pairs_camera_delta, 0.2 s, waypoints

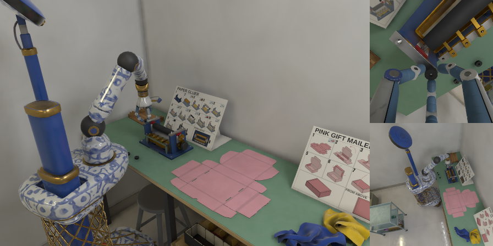R -229 -21 1861, 5 90 43, -48 40 -78, 28, tips 0 -21 147, 19 11 146, -19 11 146. Base. Camera 915, -6 -90 -43

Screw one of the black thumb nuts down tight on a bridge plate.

position x=-1 y=+0 z=+1 rotation rx=+0.4 ry=+6.8 rz=+3.2 grip=-8 thumb thumb_x=+0 thumb_y=+5 thumb_z=+0 index index_x=-4 index_y=-2 index_z=+0 middle middle_x=+4 middle_y=-2 middle_z=+0 | base forward=+0 left=+0 turn_left=+0.0
